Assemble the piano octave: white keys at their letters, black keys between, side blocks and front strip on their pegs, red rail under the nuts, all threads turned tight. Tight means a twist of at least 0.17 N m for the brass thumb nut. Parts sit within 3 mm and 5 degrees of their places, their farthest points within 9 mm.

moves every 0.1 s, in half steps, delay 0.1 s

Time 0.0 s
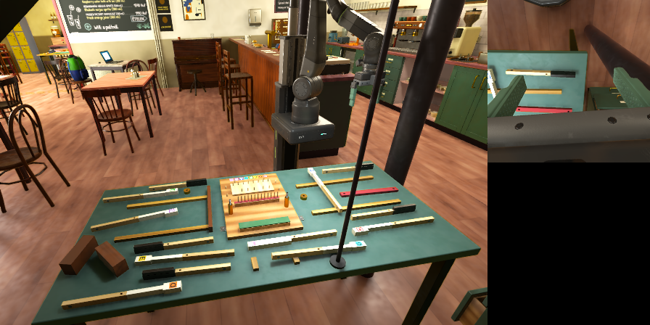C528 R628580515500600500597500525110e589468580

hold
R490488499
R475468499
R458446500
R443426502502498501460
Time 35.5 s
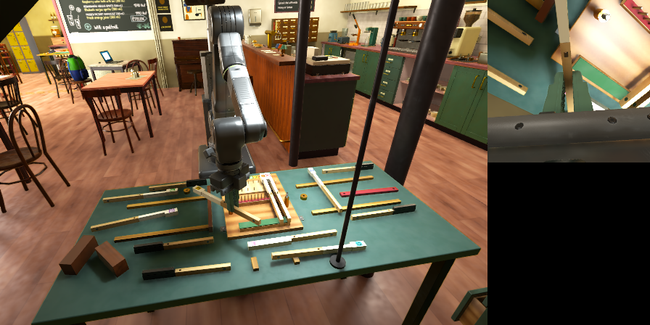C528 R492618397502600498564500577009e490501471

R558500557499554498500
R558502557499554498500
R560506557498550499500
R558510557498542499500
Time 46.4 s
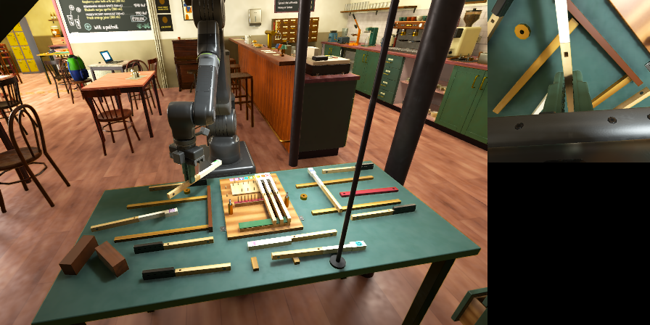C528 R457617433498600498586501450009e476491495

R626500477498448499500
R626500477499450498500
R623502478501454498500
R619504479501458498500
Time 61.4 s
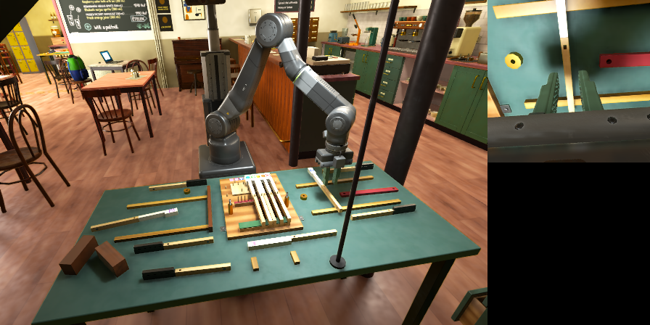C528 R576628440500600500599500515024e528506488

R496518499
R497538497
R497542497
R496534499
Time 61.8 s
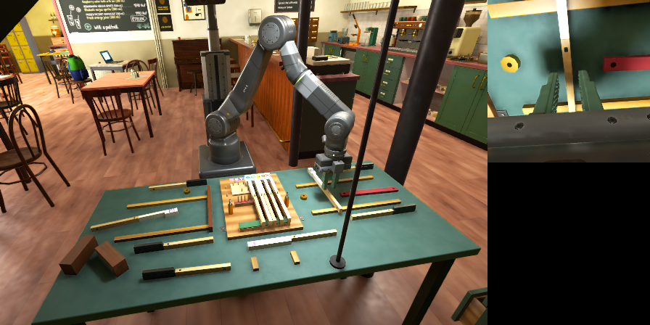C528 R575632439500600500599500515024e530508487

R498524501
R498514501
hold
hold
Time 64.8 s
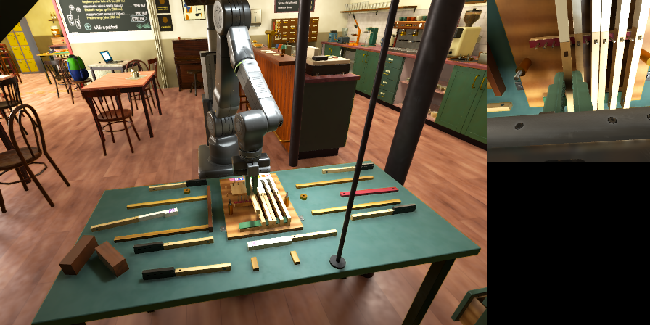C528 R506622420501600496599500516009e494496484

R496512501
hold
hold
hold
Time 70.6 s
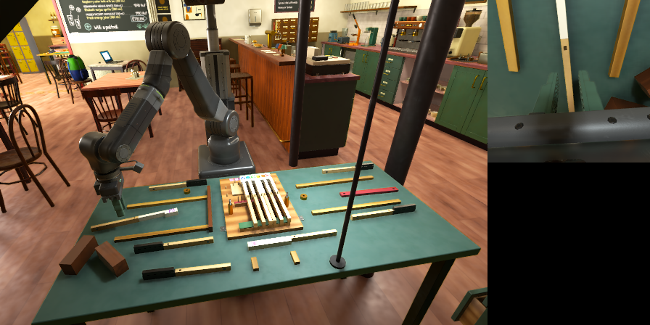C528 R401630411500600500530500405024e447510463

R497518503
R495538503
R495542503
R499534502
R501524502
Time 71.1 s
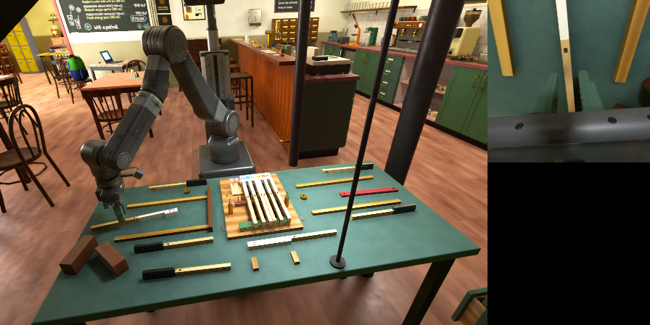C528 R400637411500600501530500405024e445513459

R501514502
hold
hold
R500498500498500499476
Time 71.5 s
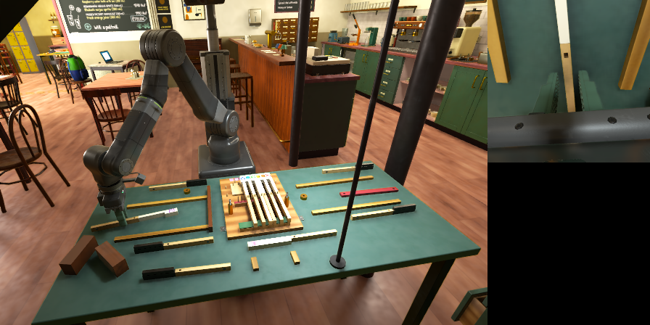C528 R400641411500600500530500405024e444515458

hold
R501498502
hold
hold
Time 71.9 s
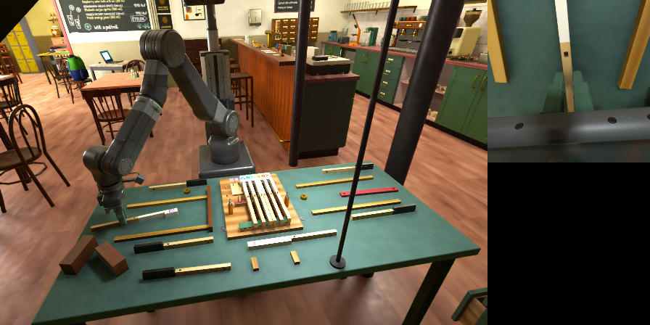C528 R400641411500600500530500405009e443515458

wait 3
R501480502
R502460501
R504434501500496500500
R512418503500492500500
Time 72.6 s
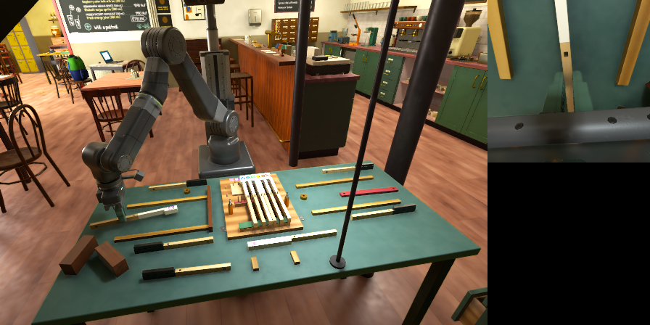C528 R400637411500600500530500405009e444513460

R544418507499482502500
R579432509499470502500
R602456509500458500500
R609480512500452500500
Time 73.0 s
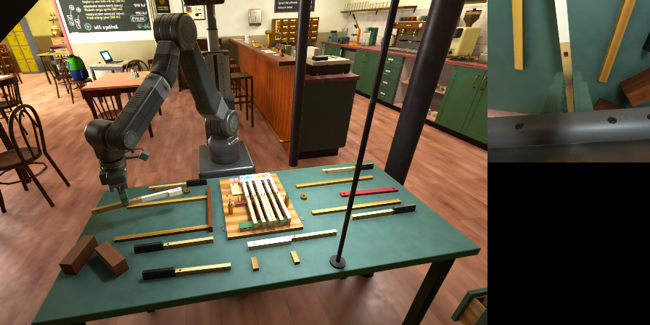C528 R409620412499600499543500410009e454503470

R612494510500450500500
R614498511500448500500
R613500513500448500500
R613498513498448499500
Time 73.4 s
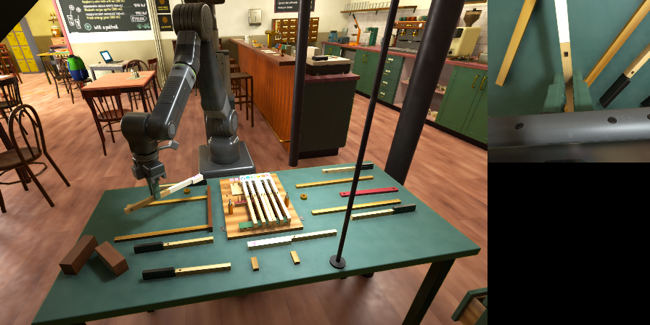C528 R433618414499600499574500432009e466498476

R612498510498448499500
R612500510498448499500
R614500511498448499500
R614498511498448499500
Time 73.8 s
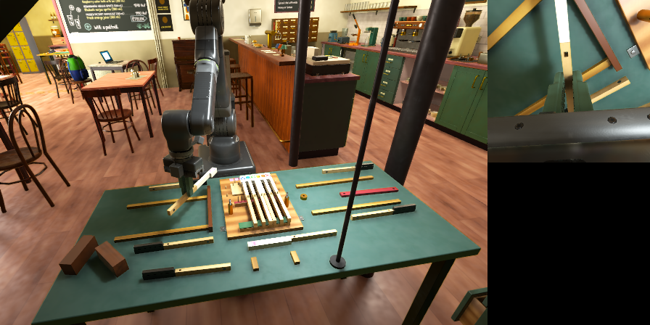C528 R458618416499600497594500467009e476495482

R610498510498452499500
R605502510499458498500
R596508508499468498500
R581512507501476498500
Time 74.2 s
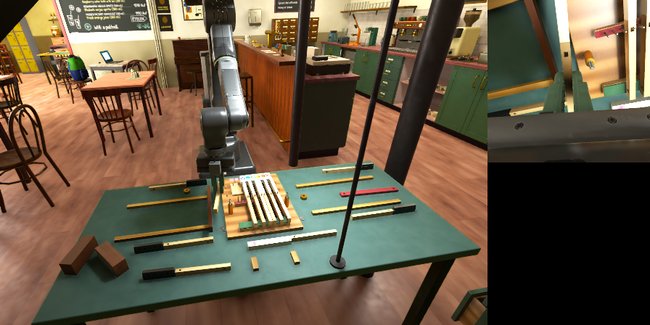C528 R482618418500600496600500503009e485494486

R563518506501486498500
R547522504500492500500
R527522502
R512518501
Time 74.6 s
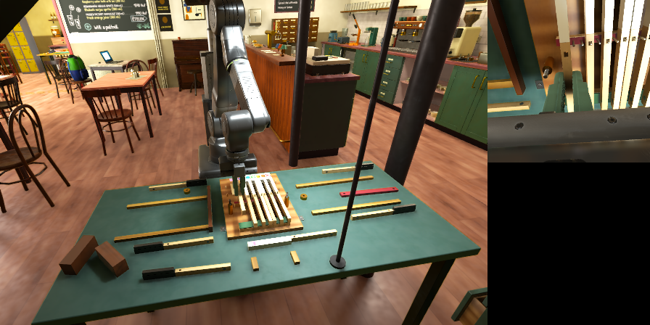C528 R497622419500600496599500515009e491495484

R501510502
R499502502
hold
hold
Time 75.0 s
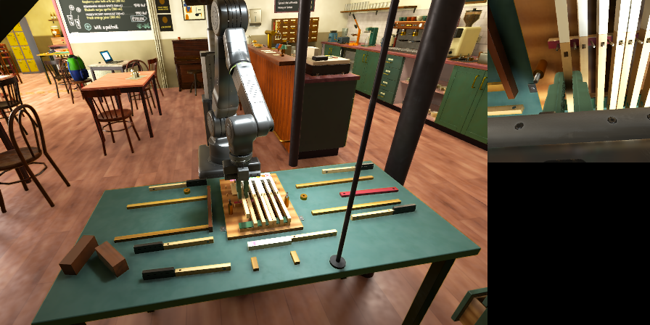C528 R499625419501600496599500516009e492496482

hold
hold
R498500499
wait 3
R498504501
R498510501
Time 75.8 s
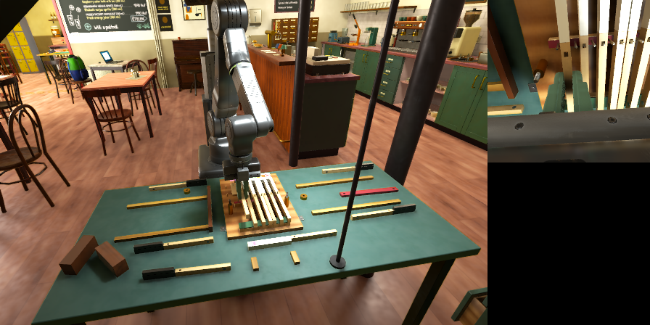C528 R498625419501600496599500516009e492496482

R500512500
R500514500
R499516502
R499518502
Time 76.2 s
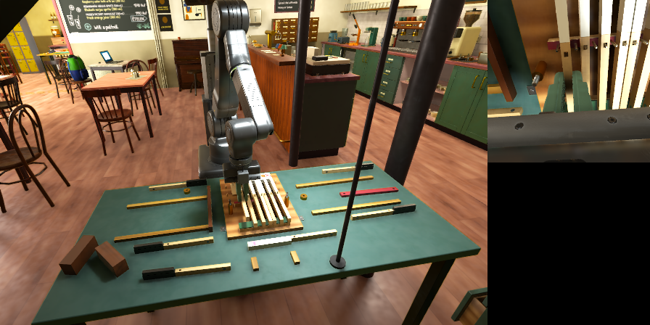C528 R498627419501600496599500516009e493497479

R500520500504500499500
R500522500508500500500
hold
hold
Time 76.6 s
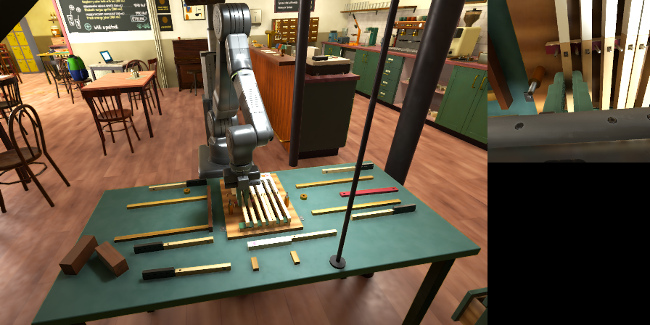C528 R498632419501600498599500516009e494500475

R499498504
hold
R499500502500500500510
R500498500500500500504
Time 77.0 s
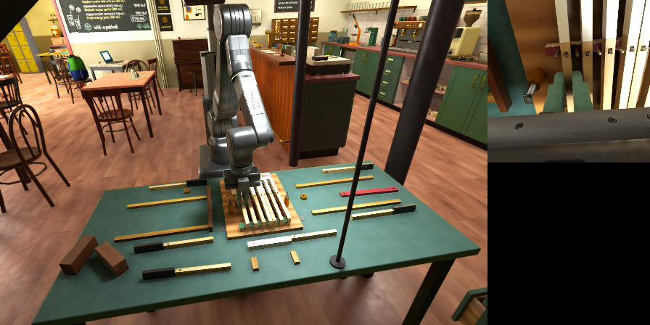C528 R498633419500600500599500516009e494500474

hold
hold
R501500502
hold
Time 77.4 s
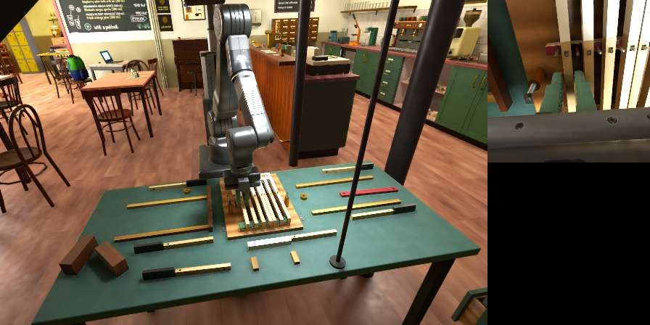C528 R498633419500600500599500516013e494500474

hold
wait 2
R499480502
R502460499500496500500
R518448489500482500500
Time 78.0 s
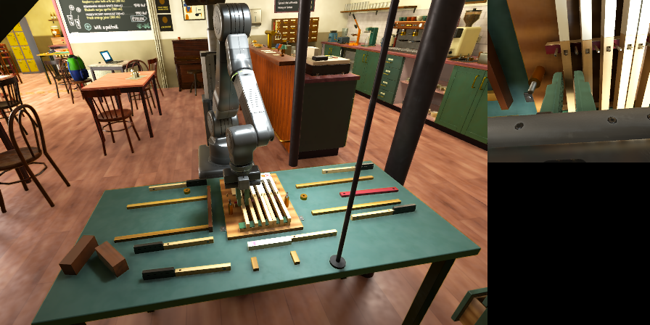C528 R499630419500600500599500516013e494499475

R536446477500466500511
R548462471500454500500
R551480467500446500500
R554492466500444500500
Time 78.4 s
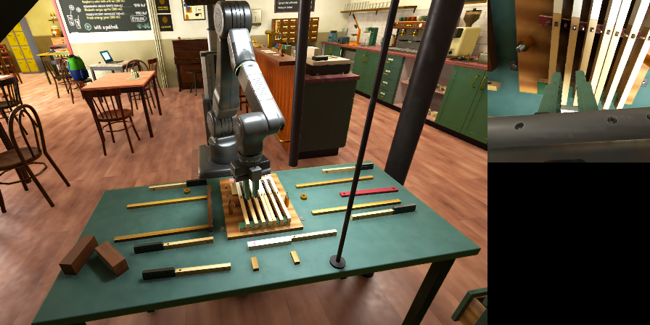C528 R507621413500600500590500543024e495498479

R554496466500444500500
R554496466500444500500
R551498467500446500500
R551500467498446499500
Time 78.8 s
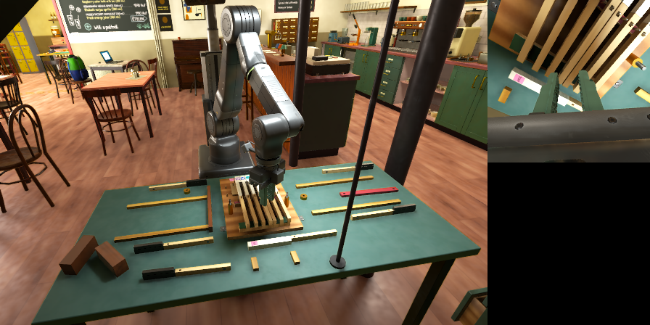C528 R517620406500600500568500573024e500501474

R551500467498444499500
R554500466500444500500
R552504465500444500500
R554510466499444498500
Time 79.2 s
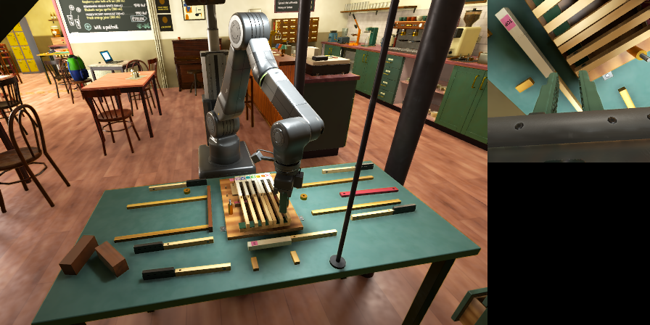C528 R531620397499600500527500596024e507506469

R553514468499448498500
R543524473500458500500
R531534480500470500500
R515532490500482500500
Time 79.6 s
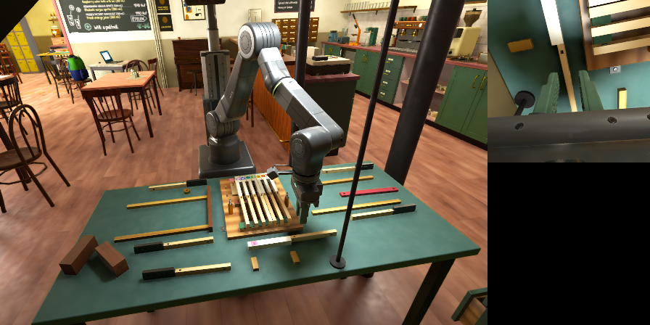C528 R541625391500600500491500600024e514512463

R503522497498492499500
R498510501498496499500
R498502501
hold
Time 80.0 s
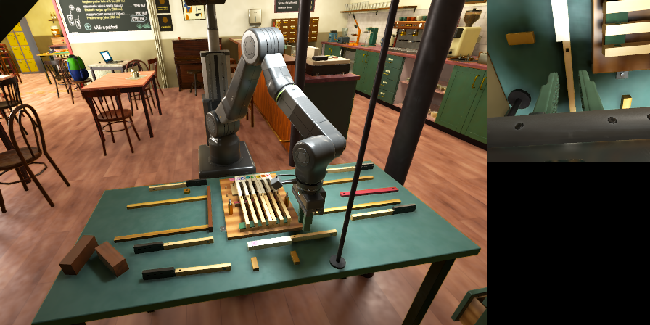C528 R542629389500600500485500599024e516516460

hold
R498518501
R498538501
R498542501
R498534501
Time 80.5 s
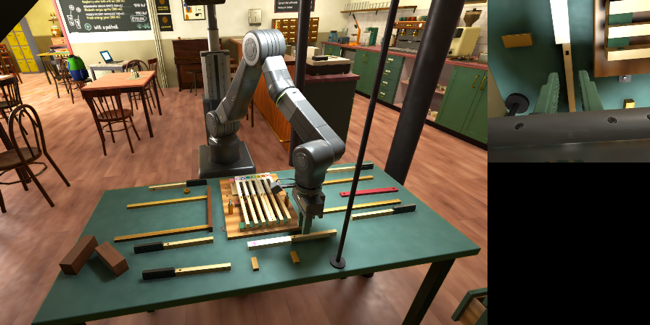C528 R542634389500600500485500599024e518518458

R498522501
R498514501
R499506502
hold
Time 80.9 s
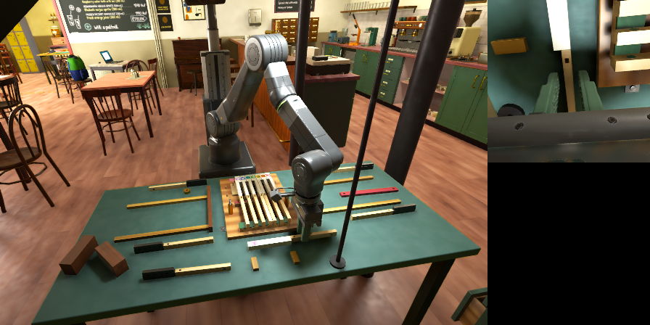C528 R542639389500600500485500599024e519520456

hold
R498498501500500500476
hold
hold
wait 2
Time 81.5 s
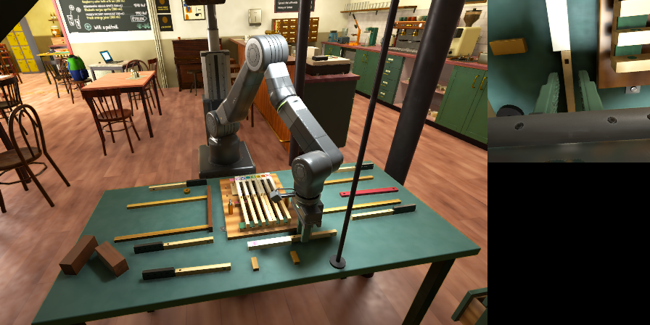C528 R542640389500600500485500599016e519520456

hold
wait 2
R500480500
R499458502501502498500
R495432503501508498500
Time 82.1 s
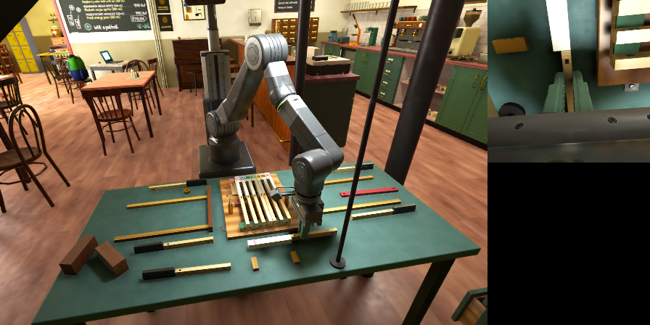C528 R542637389500600500485500599009e519520456

R489418507500518500500
R474424517500532500500
R460440528501544498500
R450462533501552498500
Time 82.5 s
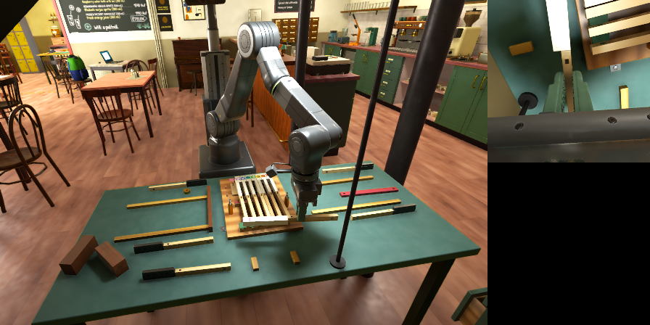C528 R540623391500600500499500600009e513512463

R448478535500554500500
R446488534500554500500
R446492536501554498500
R445496538501554498500
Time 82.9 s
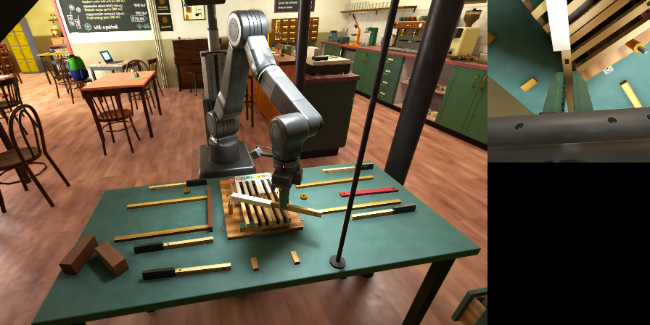C528 R527617399501600499543500590009e506504471

R443498537498554499500
R446500536498554499500
R446500536500554500500
R446500536500554500500
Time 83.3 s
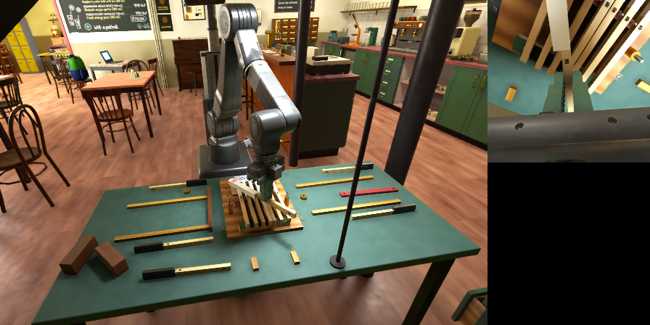C528 R515617407502600498576500565009e499499477

R443500537498554499500
R440504541498552499500
R440510541500548500500
R448518535500534500500
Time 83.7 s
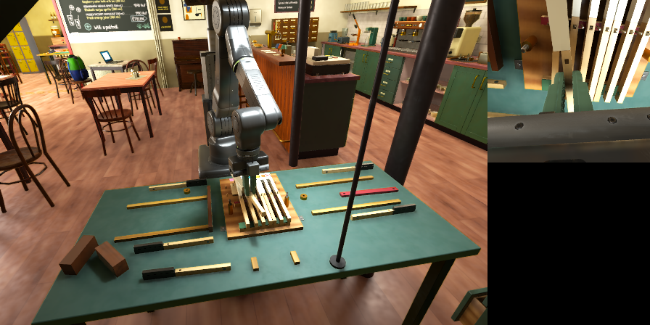C528 R503618416501600496596500529009e493496483

R459524527500520500500
R474522517499510502500
R487518509
R497510503500500500500
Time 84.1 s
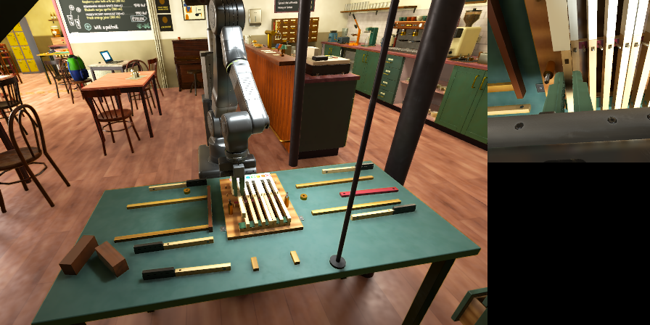C528 R495623420500600496599500515009e490495484

R499504502
hold
hold
R499504502
R502510501
